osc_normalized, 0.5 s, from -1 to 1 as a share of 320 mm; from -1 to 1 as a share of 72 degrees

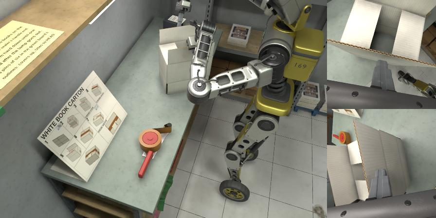R 556 -133 303, -4 58 -81, 55 -67 -50, 0. L 404 62 304, 32 -38 -87, -77 -64 0, 0. Base. Camera 128 1109 1082, 26 -61 -75, -92 -39 0

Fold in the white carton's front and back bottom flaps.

[-0.024, 0.026, 0.002, -0.001, -0.006, -0.008, 1.00, 0.014, -0.013, 0.001, -0.008, -0.001, -0.016, 0.99, 0.000, 0.000, 0.000]
